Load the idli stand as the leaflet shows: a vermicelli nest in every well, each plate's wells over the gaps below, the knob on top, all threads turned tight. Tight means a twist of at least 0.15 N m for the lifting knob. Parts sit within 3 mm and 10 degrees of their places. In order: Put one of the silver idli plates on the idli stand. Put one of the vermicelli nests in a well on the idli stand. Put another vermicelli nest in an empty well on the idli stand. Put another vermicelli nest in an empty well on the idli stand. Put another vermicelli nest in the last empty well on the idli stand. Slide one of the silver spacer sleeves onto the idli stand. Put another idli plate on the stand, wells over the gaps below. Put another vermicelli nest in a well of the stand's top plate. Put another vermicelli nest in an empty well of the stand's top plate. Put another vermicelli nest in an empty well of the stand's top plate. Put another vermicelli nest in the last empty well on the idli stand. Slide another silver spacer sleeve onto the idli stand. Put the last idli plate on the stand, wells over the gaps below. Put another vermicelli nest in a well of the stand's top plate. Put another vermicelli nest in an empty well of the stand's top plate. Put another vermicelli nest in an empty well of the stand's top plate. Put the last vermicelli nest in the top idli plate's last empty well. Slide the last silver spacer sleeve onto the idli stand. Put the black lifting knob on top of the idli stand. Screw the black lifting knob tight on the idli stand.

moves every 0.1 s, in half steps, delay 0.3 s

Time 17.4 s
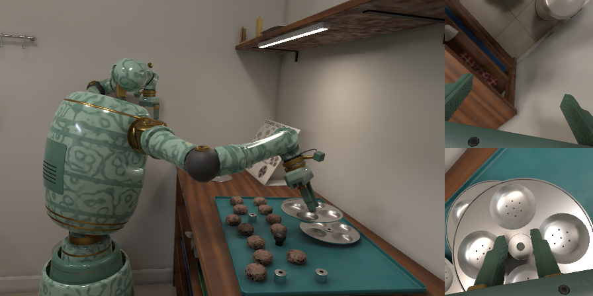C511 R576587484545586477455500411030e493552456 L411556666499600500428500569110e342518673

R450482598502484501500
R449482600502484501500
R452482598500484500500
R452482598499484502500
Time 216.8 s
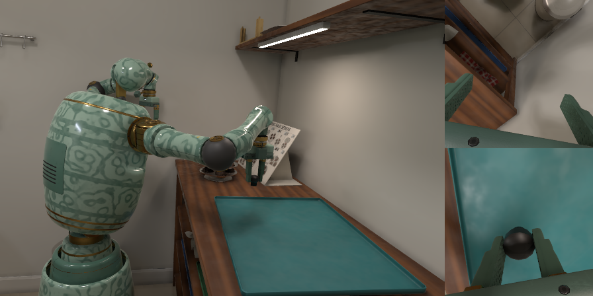C511 R534581528500600500590500543034e503546464 L411556666499600500428499569110e342519673

R471476610500444500500e548470590
R471474610502444501500e541472598
R471476608502444501500
R473478609502444501500
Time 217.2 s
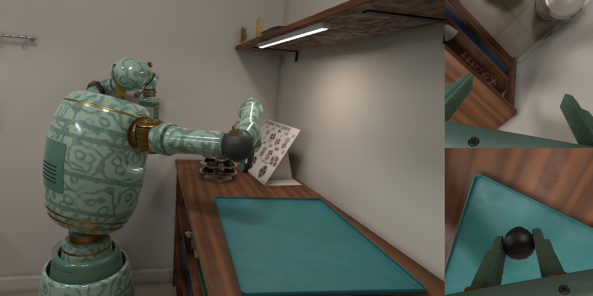C511 R528576552500600499566501575034e515543481 L411556666499600500428499569110e342519673

R471480608502444501500
R471482610502444501500
R471484610502444499500
R473486611502444499500
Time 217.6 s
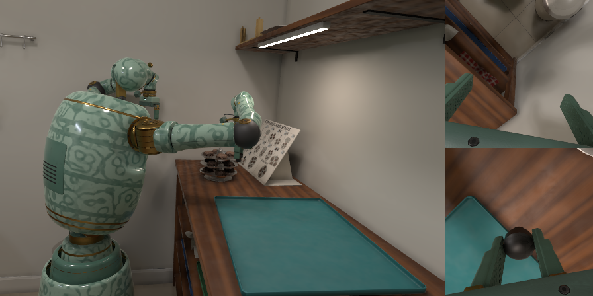C511 R522571575500600499530501595034e523537503 L411556666499600500428499569110e342519673

R473490609502444501500
R473492611502442501500
R473494611502444499500
R473496611502444499500
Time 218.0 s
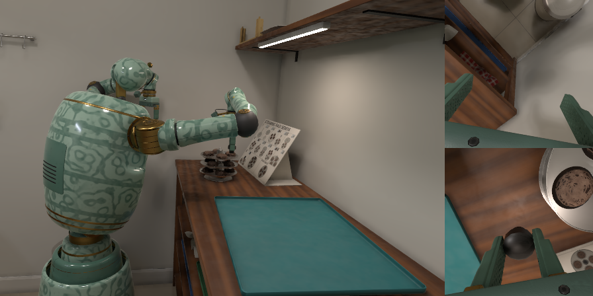C511 R516568598500600500488500599034e523532526 L411556666499600500428499569110e342519673

R474498605502446499500
R478498585502456499500
R486498561502470499500
R495498532502484499500
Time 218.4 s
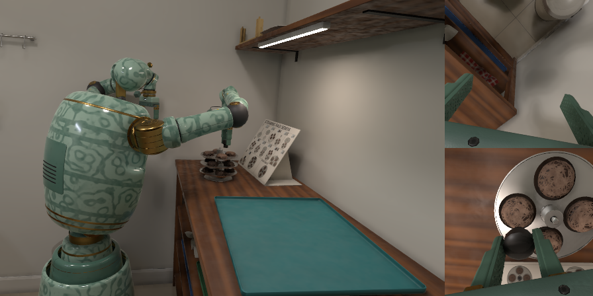C511 R510567622499600499449500586034e516527549 L411556666499600500428499569110e342519673

hold
R502500499500498500500
R501500498
R498498499500500500500
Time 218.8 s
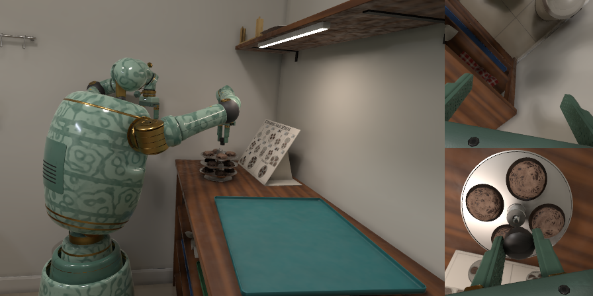C511 R507567633500600500433500575034e509525562 L411556666499600500428500569110e342519673

hold
R501498498
hold
hold
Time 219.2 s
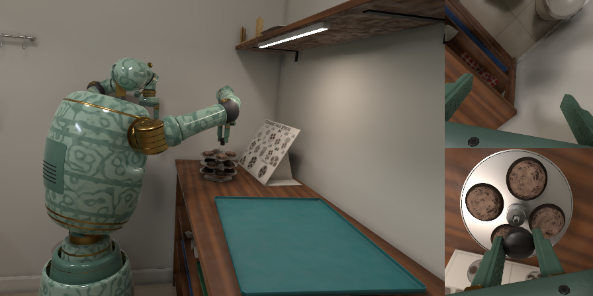C511 R507567633500600500433500574034e508525562 L411556666499600500428500569110e342519673

R497500497
R495500494
R492500491
R492500491
R492502491
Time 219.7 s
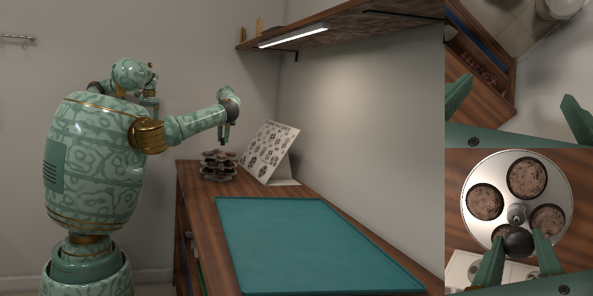C511 R507567633500600500433500574034e509525562 L411556666499600500428500569110e342519673

R492502493
R492502493e505510497
R492504493
R495506494
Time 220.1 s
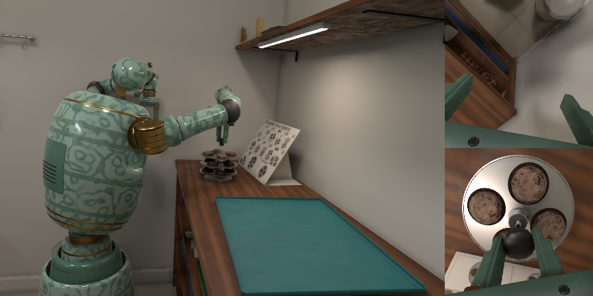C511 R506568631500600500433500574034e510526560 L411556666500600500428500569110e342519673

R497508497
R498508499
R500508500
R501510498
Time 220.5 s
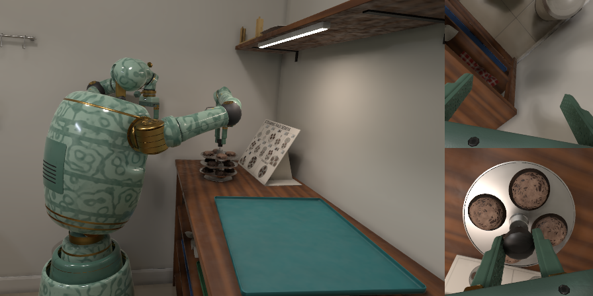C511 R504569630500600500433500574034e511527560 L411556666499600500428500569110e342519673

R501510498
R499506498
R499498498
hold
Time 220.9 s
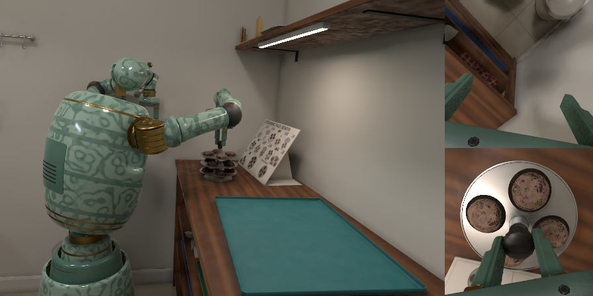C511 R504571630500600500433500574034e511529560 L411556666499600500428500569110e342519673

hold
hold
hold
hold
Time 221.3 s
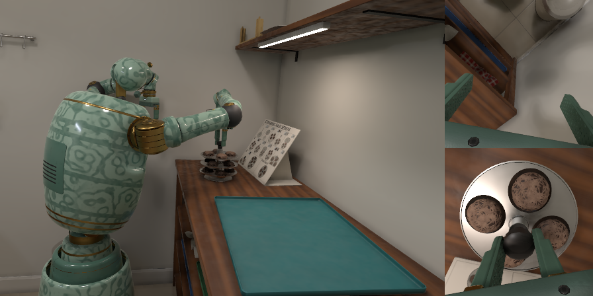C511 R504571630500600500433500574034e511529559 L411556666499600500428500569110e342519673

R499498498500544500500
R499498498500588500500
R499498498500606500500
R499498498500608500500
R499498498500606500500e503522505
R499498498501606498500
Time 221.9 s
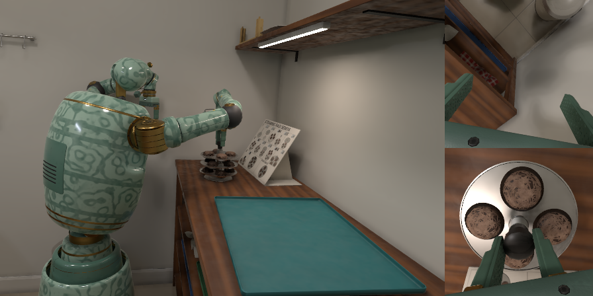C511 R504571630500600500459500591034e512530560 L411556666499600500428500569110e342519673

R499498498501606498500
R499498498501606498500
R499498498501608498500
R499498498501606498500
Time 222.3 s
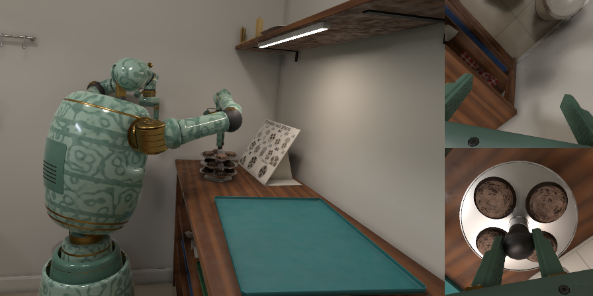C511 R504571630500600500536500593034e512533560 L411556666499600500428500569110e342519673

R499498498501606498500e499504502
R499498498501608498500
R499498498501608498500e500498500
R499498498501608498500
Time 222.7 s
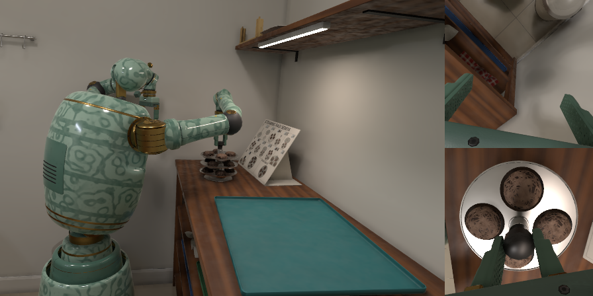C511 R505571630500600500591500541034e512536561 L411556666499600500428500569110e342519673

R499498498501606498500e500496500
R499498498499606498500
R499498498499606498500e498496499
R499498498499606498500e499492498
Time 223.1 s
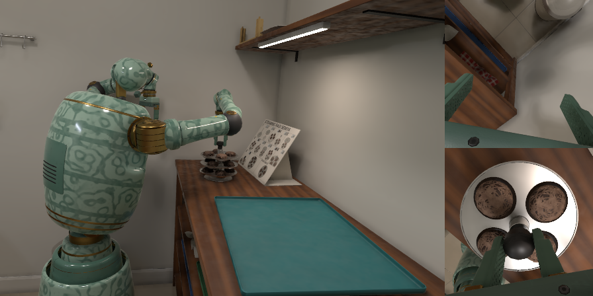C511 R505571630499600500593501463034e512537561 L411556666499600500428500569110e342519673

R499498498499606498500
R499498498499606498500e499498502
R498498499499606498500e498494499
R498498499498606499500
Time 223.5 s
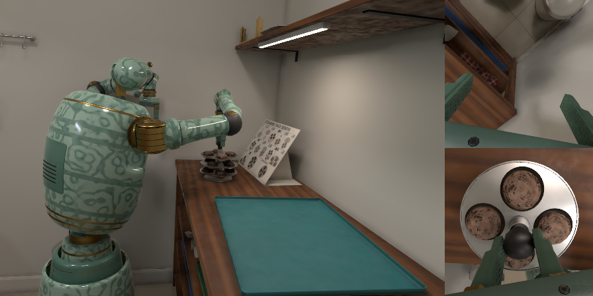C511 R505571630499600501540501408034e512536561 L411556666499600500428500569110e342519673

R498500499498606499500e498496499
R498500499498606499500
R498500499498608499500e499498504
R498500499498608499500e499498498
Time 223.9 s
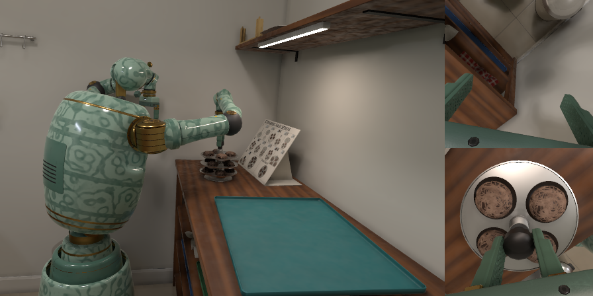C511 R505571630500600501464500407034e512537561 L411556666499600500428500569110e342519673

R498500499498606499500
R498500499501606498500
R498500499501608498500
R498500499501600498500
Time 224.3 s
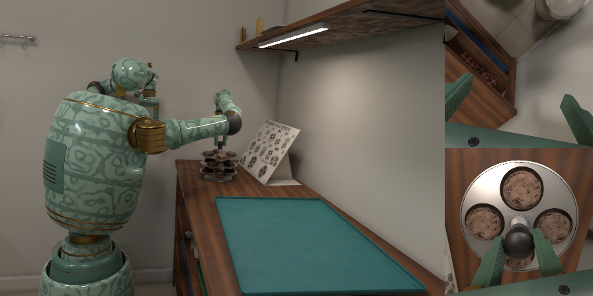C511 R505571630500600500408500460034e512536561 L411556666499600500428500569110e342519673

R498498499501562498500
R498498499500524500500
hold
hold
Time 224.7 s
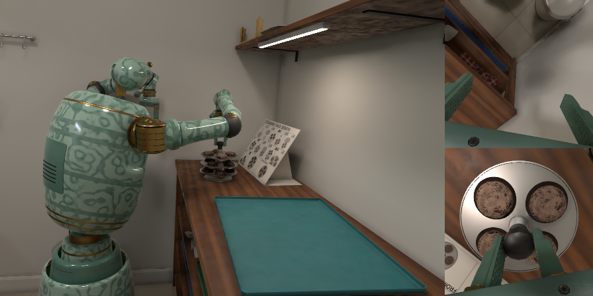C511 R505572630500600500406500535034e512539562 L411556666499600500428500569110e342519673

hold
R498500499501500498512
hold
hold
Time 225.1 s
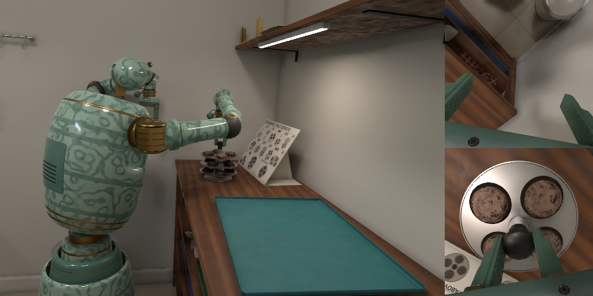C511 R505572630499600500411500545034e512540562 L411556666499600500428500569110e342519673

hold
R501498498500492500500
R501498498499454502500
R498498499499414502500
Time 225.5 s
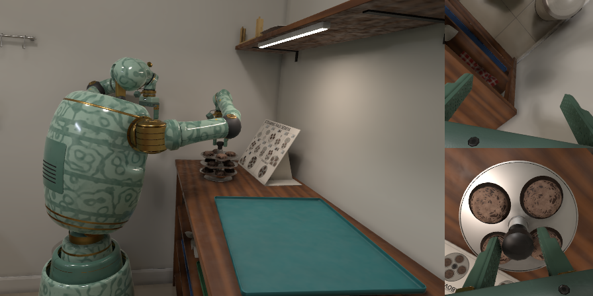C511 R504572630500600500411500545046e512540562 L411556666499600500428500569110e342519673

R498498499500394500500
R500498500500392500500
R501498498500392500500
R501498498499390502500
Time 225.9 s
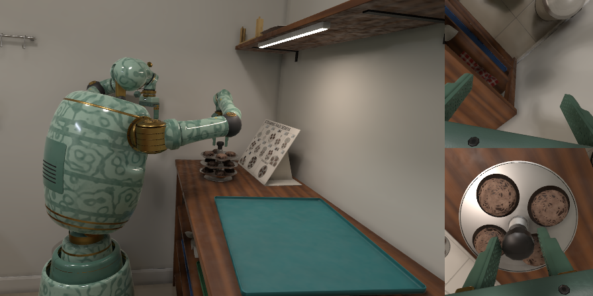C511 R504572630500600500400500504046e512538562 L411556666499600500428500569110e342519673

R501498498499392502500
R500498500500390500500
R500498500500392500500
R499498498500392500500
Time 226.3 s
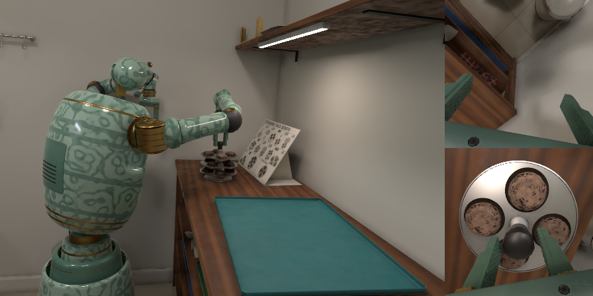C511 R504572630500600499428499431046e512534561 L411556666499600500428500569110e342519673

R499498498500392500500
R501498498499392502500
R500498500499390502500
R500498500500390500500
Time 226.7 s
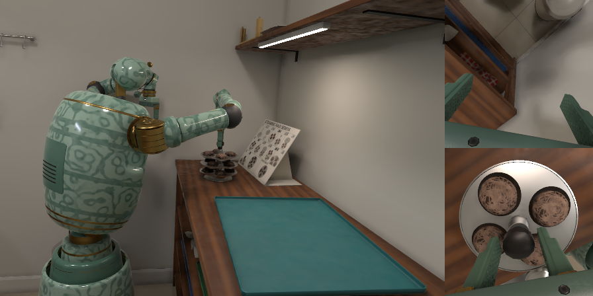C511 R504572630500600500499500400046e511529560 L411556666499600500428500569110e342519673

R498500499500392500500
R499498498499392502500e499492498
R501498498499390502500
R501498498500392500500
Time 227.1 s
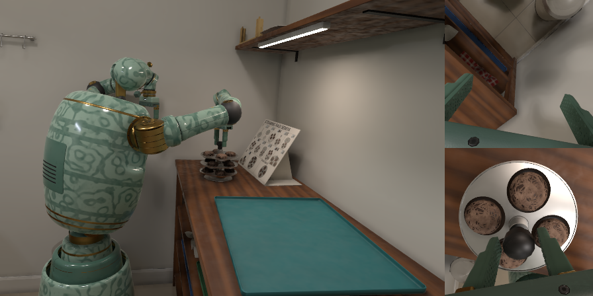C511 R504572630500600500571499430046e511526559 L411556666499600500428500569110e342519673

R498498499500392500500
R498498499499390502500
R500500500499390502500
R500500500499392502500
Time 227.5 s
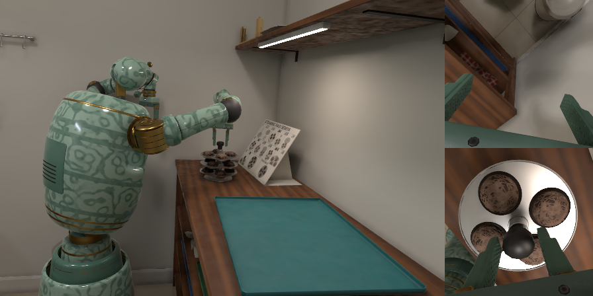C511 R504571630501600500600499503046e510524559 L411556666499600500428500569110e342519673

R499498498500392500500
R501498498500392500500
R501498498499392502500
R500498500499398502500
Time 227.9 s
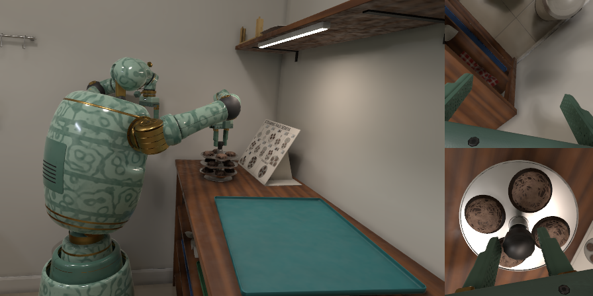C511 R504572630500600500567500575046e509522559 L411556666499600500428500569110e342519673

R498498499500436500500
R498498499500476500500
R499500498500496500500
hold
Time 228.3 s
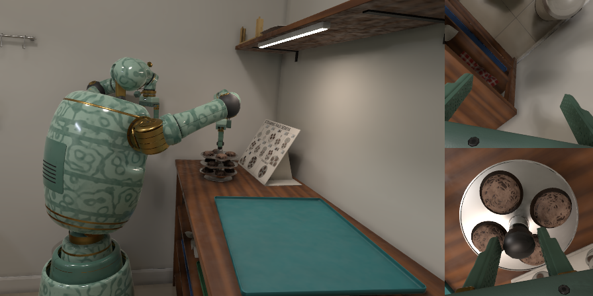C511 R505572630500600500499500600046e509520558 L411556666499600500428500569110e342519673

hold
R500498500500502500460
R500498500500500500460
R498498499500500500460
